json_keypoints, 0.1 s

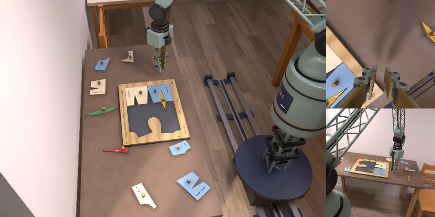R 699 -332 80, 0 2 -100, -73 -69 -1, 21. Camera 879 925 1123, -10 -67 -74, -99 15 0
{"arm": {"points": [699.6, -334.4, 200.0, 714.0, -318.3, 80.2, 684.2, -346.4, 79.9]}}

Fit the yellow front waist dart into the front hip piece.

{"arm": {"points": [695.0, -385.1, 200.0, 707.1, -368.7, 80.0, 683.1, -402.0, 80.1]}}
